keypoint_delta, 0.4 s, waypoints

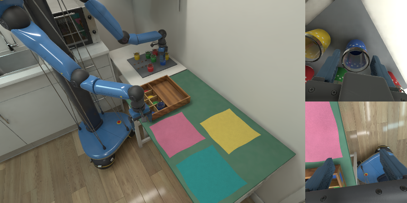R -112 759 580, 0 100 0, -86 0 -51, 94. L 33 849 1365, 0 100 0, -27 0 -96, 66. Base. Camera 920, -5 71 70, 100 7 0

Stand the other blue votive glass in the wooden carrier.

R500500500 L500499500502500507498500493 B500500500
